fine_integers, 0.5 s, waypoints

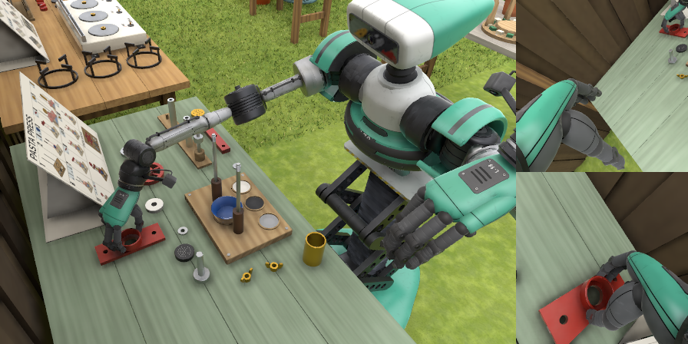R 763 -138 790, -1 -1 -100, 87 49 -1, 51, tips 15 13 124, 24 79 125, 6 79 125, -10 42 57, -22 42 51. L 459 398 1185, 0 0 -100, -95 30 0, 96, tips 15 12 123, 21 -106 124, 4 -106 125, -13 -107 122, -28 -104 102. Base. Camera 836 561 1592, -40 -63 -67, -86 51 3
76307,-13786,79024,-15815,-27086,185,5113,1504,1328,12436,2378,7933,12542,594,7948,12483,-983,4173,5653,-2185,4163,5141,45947,39779,118488,18548,-25329,21,9600,1507,1202,12308,2108,-10567,12423,399,-10621,12530,-1253,-10690,12154,-2813,-10438,10222,0,0,0

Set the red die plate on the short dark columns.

73976,-13341,88049,-11835,-29085,105,3612,1603,3109,12208,2263,6988,12436,599,7096,12294,-1067,4243,5578,-2125,4080,5212,45880,39779,118519,18551,-25332,28,9600,1506,1202,12308,2108,-10567,12423,399,-10621,12530,-1253,-10690,12154,-2813,-10438,10222,-7,-9,-1
